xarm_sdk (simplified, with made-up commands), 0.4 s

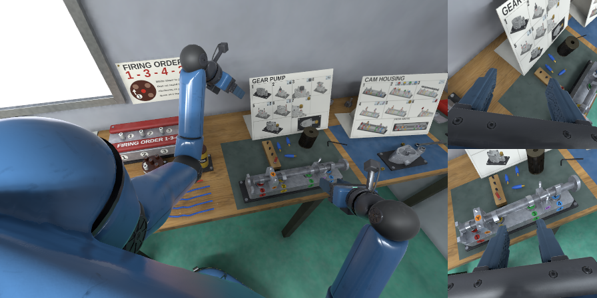R 517 -90 232, 63 37 -69, 49 -87 -2, 42. L 652 335 334, 64 -22 -73, -28 -96 4, 75. Base. Camera 96 39 768, 54 32 -78, 51 -86 0
right.set_servo_cartesian([516.6, -90.5, 231.5, -178.6, -46.7, 28.3])
right.set_gripper_position(381)
left.set_servo_cartesian([652.3, 334.7, 333.6, 176.8, -42.8, -13.9])
left.set_gripper_position(677)
base.move(0.0, 0.0, 0.0)

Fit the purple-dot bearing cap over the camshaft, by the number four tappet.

right.set_servo_cartesian([512.7, -141.8, 243.8, -180.5, -45.5, 23.3])
left.set_servo_cartesian([652.2, 334.5, 333.7, 176.9, -42.7, -13.9])
base.move(-0.1, 0.0, 0.0)
